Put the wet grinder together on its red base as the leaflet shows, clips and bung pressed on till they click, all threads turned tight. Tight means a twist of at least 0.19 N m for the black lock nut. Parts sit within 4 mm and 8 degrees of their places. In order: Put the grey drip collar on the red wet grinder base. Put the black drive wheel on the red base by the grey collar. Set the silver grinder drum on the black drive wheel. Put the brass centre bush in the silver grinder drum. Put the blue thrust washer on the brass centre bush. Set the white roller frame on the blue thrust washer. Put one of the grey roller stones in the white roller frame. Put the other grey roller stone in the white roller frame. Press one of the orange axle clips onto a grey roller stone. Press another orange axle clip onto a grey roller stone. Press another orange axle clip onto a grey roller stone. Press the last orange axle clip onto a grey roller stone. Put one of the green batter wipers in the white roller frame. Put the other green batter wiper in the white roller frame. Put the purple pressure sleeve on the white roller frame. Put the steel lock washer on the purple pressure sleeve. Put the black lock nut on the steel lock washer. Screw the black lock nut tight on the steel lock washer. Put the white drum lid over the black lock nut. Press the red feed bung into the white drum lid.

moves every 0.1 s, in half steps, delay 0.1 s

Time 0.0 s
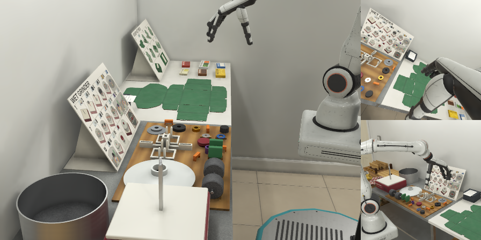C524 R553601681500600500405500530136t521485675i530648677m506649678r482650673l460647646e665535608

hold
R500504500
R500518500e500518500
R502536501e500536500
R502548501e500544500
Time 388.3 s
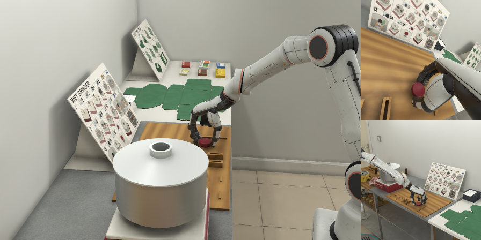C524 R526682610500600500420500560046t522530677i533597678m509597678r486557593l470555584e599566515

Rt503537490i498482495m499484494r500500496l501501496
Rr500500496l501501496
Rt503536490i497480495m499482494r500500496l501501496
Rr500501496
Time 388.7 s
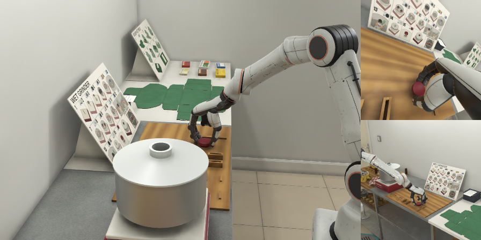C524 R526682610500600500420500560043t522533676i534596678m508597678r486557587l470556579e599566515

Rm500483494r500501496l500501497
Rt503537489r499501496l500501497
hold
R501490498r499501497l500501497
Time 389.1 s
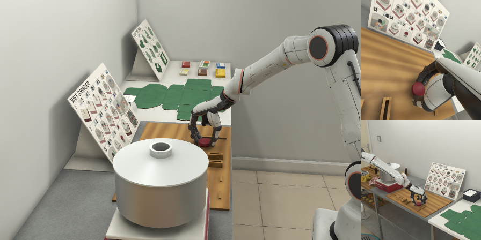C524 R526682610500600500420500560043t522532677i534596678m509596678r486558583l470558575e599565515

R502476496
R498458486500498500500
R491448463498496499500r500502498l500501499
R486442440498492499500
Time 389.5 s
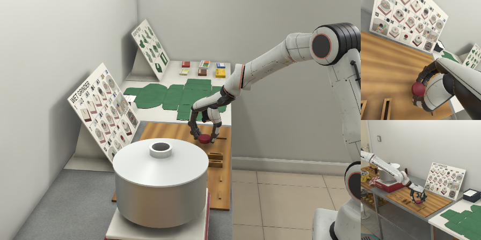C524 R525674606500600500419500559043t522532677i534596678m509596678r486559580l469559573e601562511

R482440424498490499500
R480438416498490499500
R478442410496490498500
R478444410496490498500
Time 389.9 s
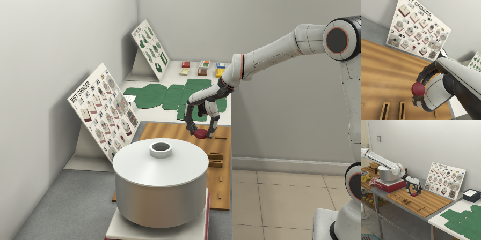C524 R520662589500600500415501553043t522532677i534596678m509596678r486560579l469559572e605556497

R478446410496490498500
R477446406496488498500
R477448408496488498500
R477448408495490497500
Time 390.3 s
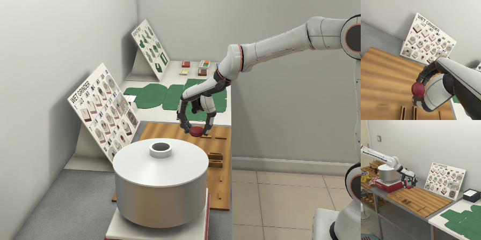C524 R515650569501600499411502546043t522532677i534596678m509596678r486560579l469559572e611552485

R477446408495490497500
R477446408496488498500
R477446408496488498500
R477448408496490498500
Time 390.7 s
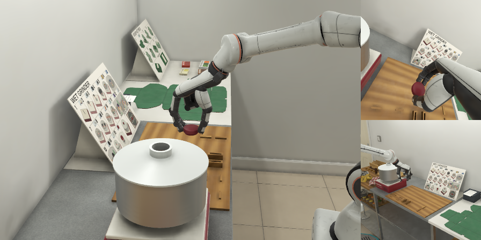C524 R510639549503600498408504539043t522532677i534596678m509596678r486560579l469559572e617550476

R475446407496490498500
R475446407496488500500
R477446408494488499500
R477446406495488497500
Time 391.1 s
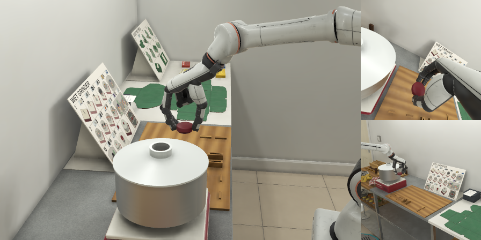C524 R504627529504600496405505532043t522532677i534596678m509596678r486560579l469559572e622550471

R477446408496490498500
R476448409496490500500
R475448407496488500500
R477450408496488498500
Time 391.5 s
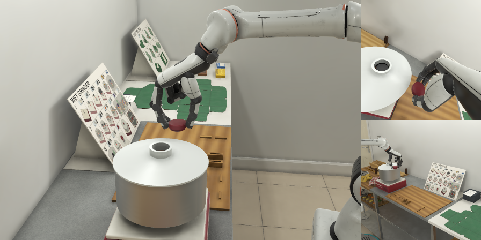C524 R498616509505600496403506524043t522532677i534596678m509596678r486560579l469559572e625550470

R477452408496490498500
R476458405496490498500
R474466404494488499500
R478482415496488500500
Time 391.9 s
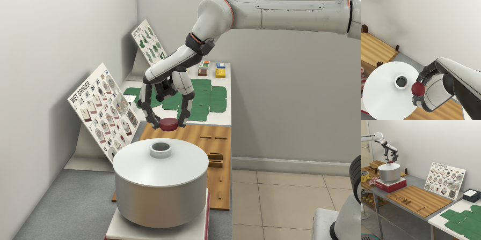C524 R492607488507600495402507516043t522532677i534596678m509596678r486560579l469559572e623550471

R482504434496492500500
R491522458496496500500
R497530483
R500526496
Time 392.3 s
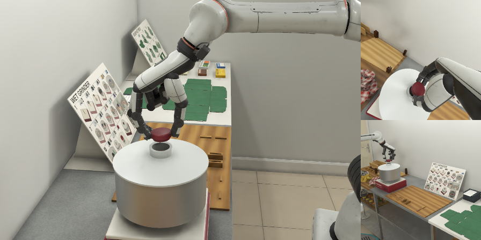C524 R490611478507600494401508512043t522532677i534596678m509596678r486560579l469559572e621550471

hold
R502502501500498500500
hold
hold
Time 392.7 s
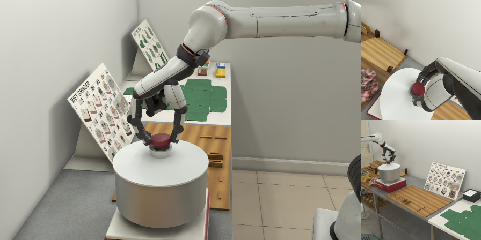C524 R489612477507599493401508511043t522532677i534596678m509596678r486560579l469559572e621550471

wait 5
R503498503
hold
R503498503
hold
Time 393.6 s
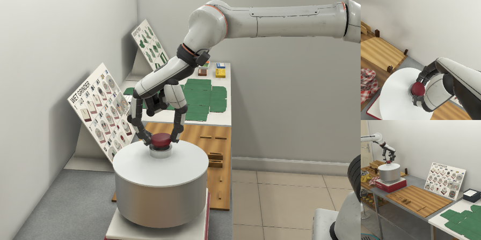C524 R489612478507600493401508511043t522532677i534596678m509596678r486560579l469559572e621550471

hold
R503504497
R504508495499502502500
R503508497
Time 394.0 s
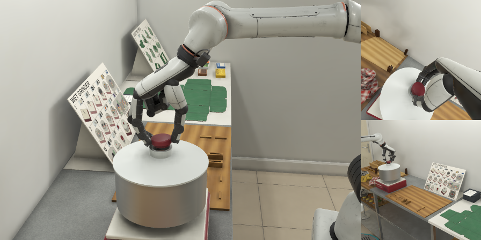C524 R490613477507600493401508512043t522532677i534596678m509596678r486560579l469559572e622550471

R503504499
R501502503
R497500505
R497500507
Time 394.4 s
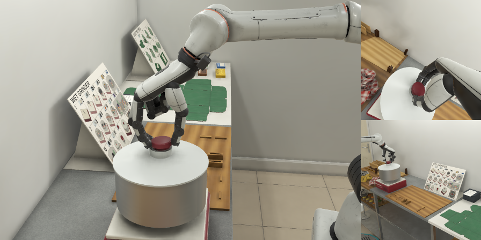C524 R489614478507600493401507512043t522532677i534596678m509596678r486560579l469559572e622550471

R497500507
R499502502503500503500
R503502497506500505500
R507500494507500508500
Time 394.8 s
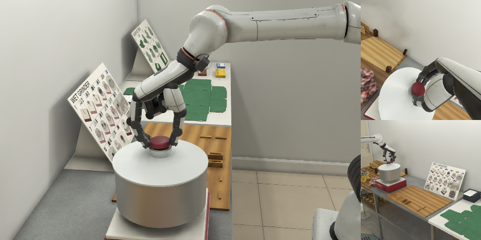C524 R489615478505600495401506512043t522532677i534596678m509596678r486560579l469559572e622550471

R508498497507500508500
R508500497506500507500
R506500496506500505500
hold
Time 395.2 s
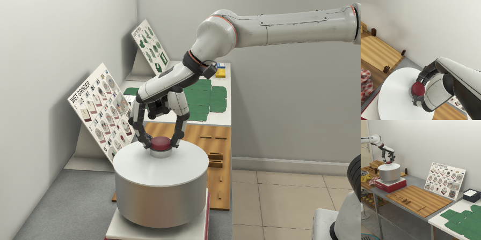C524 R490615477500600500401500512043t522532677i534596678m509596678r486560579l469559572e627550470

hold
hold
R502502501
R502506501
R502510501
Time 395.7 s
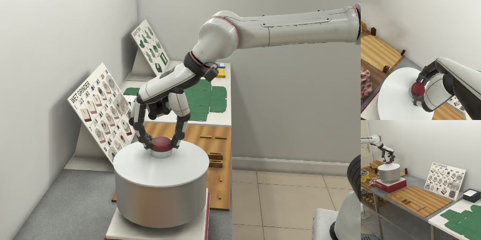C524 R490615477500600501401500512043t522532677i534596678m509596678r486560579l469559572e627550470

R501514503
R501520503
R502528501
R502532501
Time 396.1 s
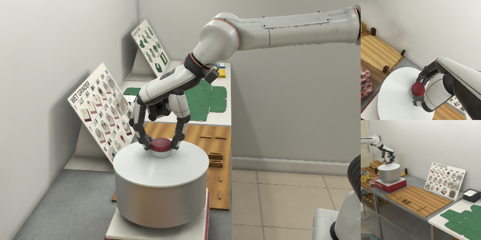C524 R490616477499600501401499512042t522532676i534596678m509596677r486560579l469559572e627550470

R502536501
R502538501499500497500
hold
hold
